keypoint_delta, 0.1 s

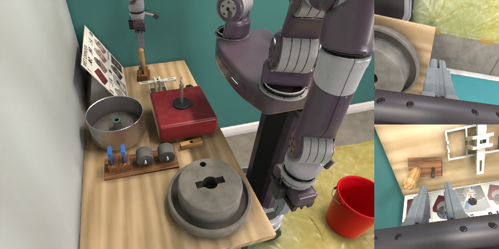R -228 553 1229, 0 100 -1, 26 -1 -97, 28. L 234 576 340, 0 100 0, 26 1 -97, 1. Base. Camera 1499, 0 66 75, 100 0 0

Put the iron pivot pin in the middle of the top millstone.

R496521510497500503498501503 L500500500502500496499500504 B500500500
